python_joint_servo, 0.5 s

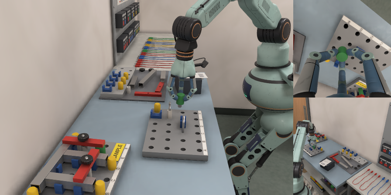R joints -49 46 66 -11 66 -37, 412 457 957, 3 -7 -100, 0 100 -7, 24, tips 0 -20 146, 17 11 146, -17 10 146. Torso joints 277. Base. Camera 433 1397 1370, 10 -91 -41, -99 -11 0
arm.servo_j([-0.853, 0.796, 1.149, -0.191, 1.145, -0.640])
arm.gripper.move(0.024)
arm.move_thumb(0.000, -0.020, 0.146)
arm.move_index(0.017, 0.011, 0.146)
arm.move_middle(-0.017, 0.010, 0.146)
torso.move(0.277)
base.move(0.000, 0.000, 0.000)

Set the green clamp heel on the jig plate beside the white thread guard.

arm.servo_j([-0.885, 0.854, 1.121, -0.191, 1.116, -0.605])
arm.gripper.move(0.009)
arm.move_thumb(0.000, -0.006, 0.139)
arm.move_index(-0.002, -0.003, 0.134)
arm.move_middle(-0.002, 0.003, 0.139)
